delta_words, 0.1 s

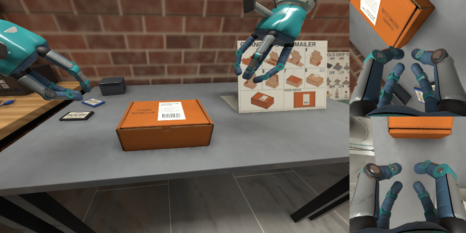R 183 70 300, -34 94 -3, 59 24 77, 30, tips 0 -21 123, 22 0 123, 0 22 123, -21 0 123. L -210 91 248, 45 81 37, 2 40 -91, 20, tips 0 17 123, 16 0 123, 0 -16 123, -17 0 123. Base. Head 0 33. Camera 1044, 0 54 84, 100 0 0

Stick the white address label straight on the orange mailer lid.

done
